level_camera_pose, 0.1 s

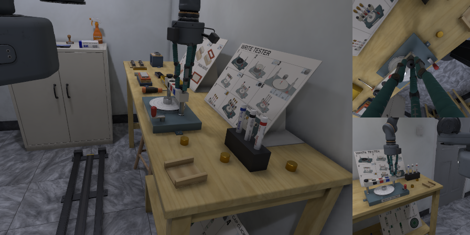R 36 206 713, 0 100 0, 23 0 -97, 26. Base. Camera 348, 2 42 91, 100 -6 0
R509551428500600500523500403026 B500500500

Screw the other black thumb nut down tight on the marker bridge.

R509552428500600500523500403001
